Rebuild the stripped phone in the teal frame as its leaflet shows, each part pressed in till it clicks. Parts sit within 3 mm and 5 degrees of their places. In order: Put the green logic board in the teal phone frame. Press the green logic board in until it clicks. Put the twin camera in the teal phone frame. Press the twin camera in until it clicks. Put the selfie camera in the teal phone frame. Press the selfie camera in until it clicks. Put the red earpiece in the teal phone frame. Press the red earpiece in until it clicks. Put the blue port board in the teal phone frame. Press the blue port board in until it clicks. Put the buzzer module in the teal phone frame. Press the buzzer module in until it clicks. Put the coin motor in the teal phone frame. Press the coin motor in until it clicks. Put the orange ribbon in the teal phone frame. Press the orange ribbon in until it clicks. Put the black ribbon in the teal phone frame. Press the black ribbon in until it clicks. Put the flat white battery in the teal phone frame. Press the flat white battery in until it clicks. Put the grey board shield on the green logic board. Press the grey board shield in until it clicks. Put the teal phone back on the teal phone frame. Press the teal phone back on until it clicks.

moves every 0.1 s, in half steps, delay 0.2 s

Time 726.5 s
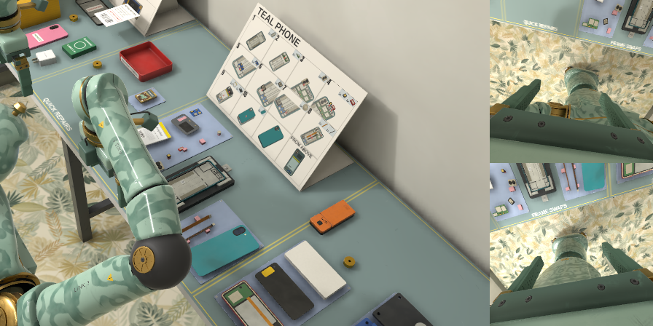C547 R453725443500600500560500420110e483692380 L398711499500600501559501419110e348693535

hold
B501500500
B503499501
R500500500 L500500500 B507497501
B511495502
B514494502
B517493503
B519492503
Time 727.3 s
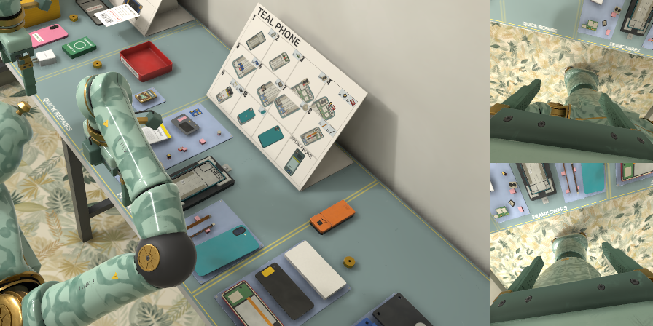C547 R456725443500600500560500420110e486692382 L401711500500600501559501419110e350693535

B521492504
B522491504
B523491504
L498498498 B523491504
B523491504
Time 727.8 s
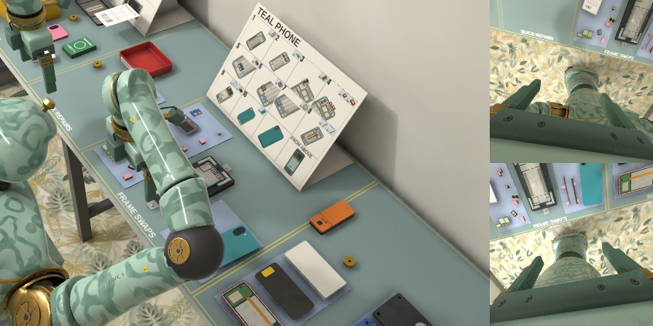C547 R466725447500600500561500421110e497692386 L410711503500600501560501420110e359693538

B521491504
B519492503
B517493503
B515494502
B511495502
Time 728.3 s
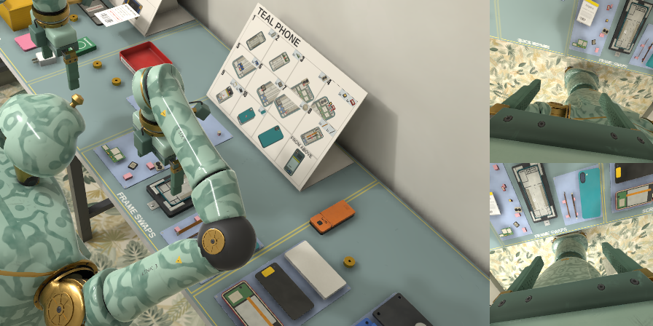C547 R478725452500600500562500421110e511692391 L421711507499600501561501421110e370693541

B507497501
B504499501
hold
hold
hold
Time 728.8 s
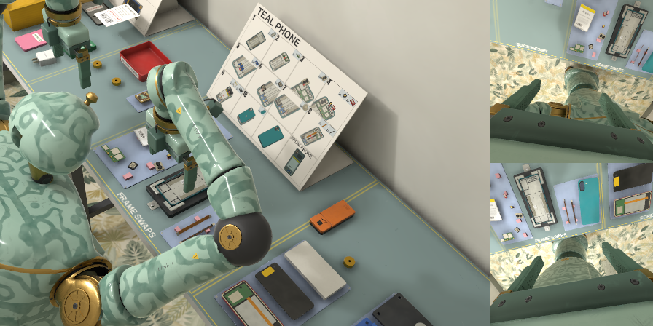C547 R482725454500600500562500422110e514692393 L425711508499600501562501421110e373693542

R505504495500510500500 L502508500500490500460
R513512492500522500500 L504520502500478500460
R524522483500530500500 L509538505500470500460
R533528476500536500500 L511550506500464500464
R536532474500538500500 L513556506500462500500
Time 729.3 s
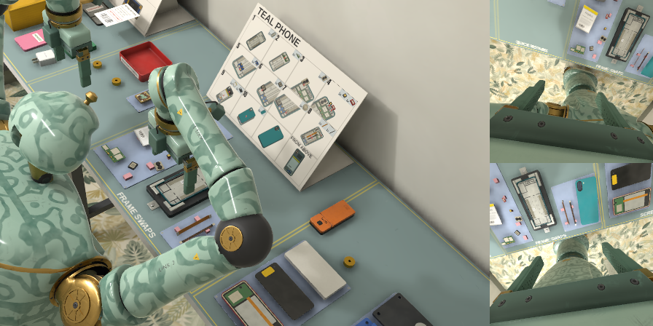C547 R484727453500600500554500416110e516694391 L426714509500600501569501428070e375696545

R536534474500538500500 L515556506500462500500
R538534475500538500500 L515558508500462500500
R538532475500538500500 L513558508500462500500
R538532475500538500500 L513558508500462500500
R538532475500538498500 L513558508500462500500
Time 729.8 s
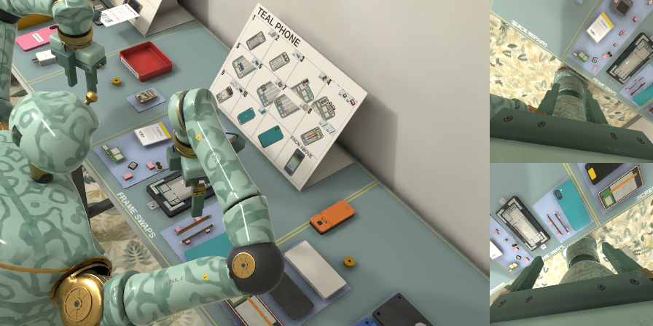C547 R494736446499600500523500403110e521702381 L430729510499600501589501455044e379706552

R538534473500538500500 L515556506500462500500
R538534473498538500500 L515556506500462500500
R538532475498538500500 L513558506500462498500
R538532475500538500500 L513558508500462498500
R536532474500538498500 L513558508500462500500
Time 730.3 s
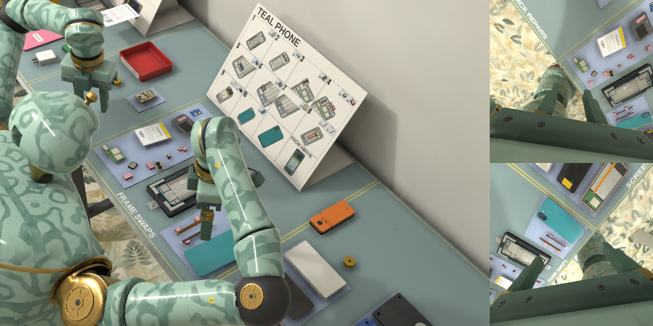C547 R504745440500600500488500401110e524709372 L434744512499600501599501487044e382716556

R536534474500538498500 L515556508500462500500
R538534475500538500500 L513558508500462500500
R538532475500538500500 L513558508500462500500
R538532475500538500500 L513558506500462498500
R538534475500538500500 L515556506500462498500
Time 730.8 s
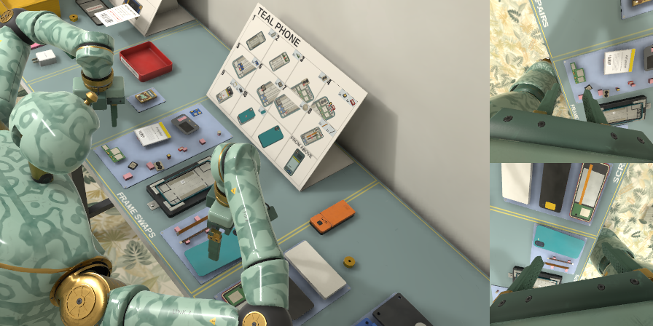C547 R514753433499600500455500411110e525717363 L437760515499600500598501522044e384725559

R538534475500538500500 L515556508500462500500
R536532474500538500500 L513554508500464500500
R529524480500532498500 L509544505500468500500
R518514486498526498500 L506530503500474498500
R507506495498516498500 L502518500500484498500
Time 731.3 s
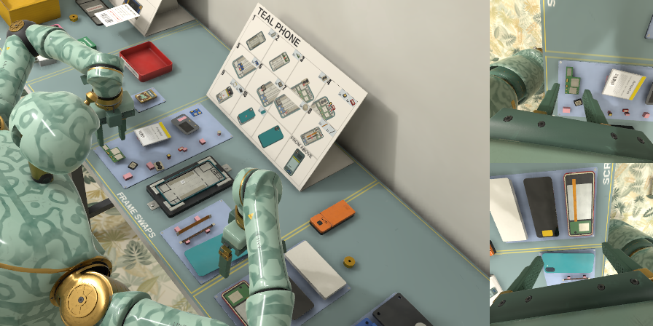C547 R523762428499600500430500429110e524723357 L441774516499600500586501550044e385733560

R502502498500506500500 L500514500
hold
hold
R498498500
hold
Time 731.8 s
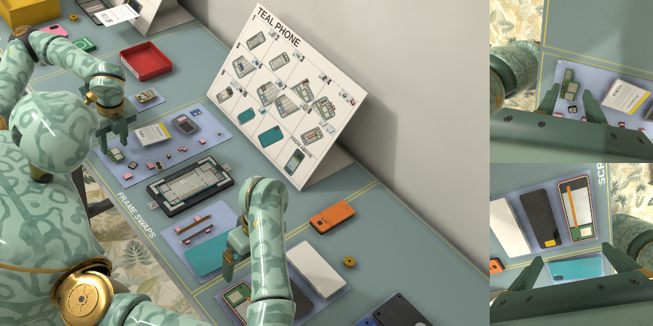C547 R526764426500600500421500438110e524725355 L442779517500600500579500561044e385736560

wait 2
L498508498
L496518498
L496522498
L498518498
hold
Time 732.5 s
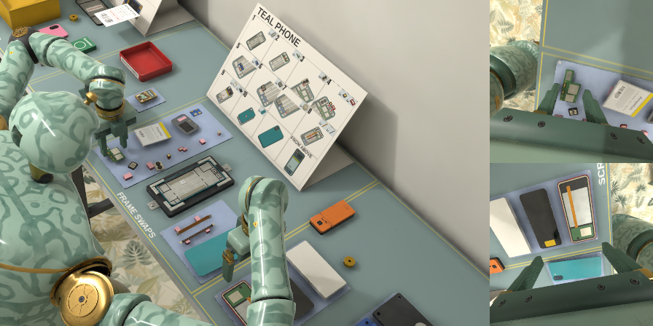C547 R526764426500600500421500438110e524725355 L441782516500600500579500561044e385738560

hold
L498500500
L498500500500502500487
hold
hold
hold
